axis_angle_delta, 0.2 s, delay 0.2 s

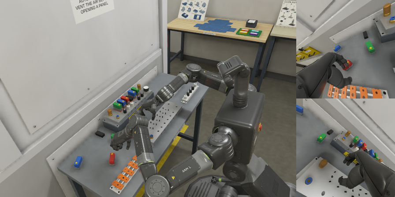R 508 94 108, 3 1 -100, 100 6 3, 49, tips 15 15 124, 23 79 126, 6 79 125, -10 40 66, -22 39 59. L 502 354 99, 0 0 -100, -89 -46 0, 36, tips 15 -21 124, 24 -72 125, 6 -72 125, -10 -40 66, -22 -39 60. Base. Camera -56 893 970, 46 -66 -60, -84 -53 -6

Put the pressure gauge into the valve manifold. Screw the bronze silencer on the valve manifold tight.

right position: 0.9 -10.5 -0.2; rotation: -0.02 0.02 1.00 16.2; gripper: 5.0; thumb: 0.0 -0.1 0.0; index: 0.0 0.0 0.0; middle: 0.0 0.0 0.0; ring: 0.0 0.0 -0.1; little: 0.0 0.0 0.0
left position: 0.0 -11.0 0.4; rotation: 0.00 0.00 1.00 9.5; gripper: 3.6; thumb: 0.0 0.0 0.0; index: 0.0 0.1 0.0; middle: 0.0 0.0 0.0; ring: 0.0 0.0 0.0; little: 0.0 0.0 0.0
base: 0.0 0.0 0.0
